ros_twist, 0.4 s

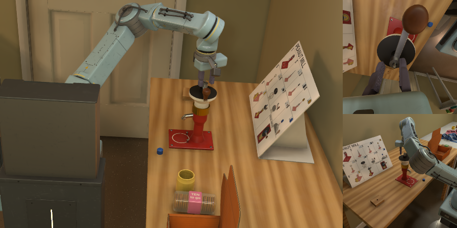R 131 -437 237, 0 0 -100, -51 86 0, 33. Camera -1380 -253 1064, 84 -5 -53, -1 -100 7

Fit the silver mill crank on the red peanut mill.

twist: {linear: {x: -0.003, y: 0.004, z: 0.017}, angular: {x: 0.00, y: 0.00, z: -0.01}}
gripper: {position: 0.033}
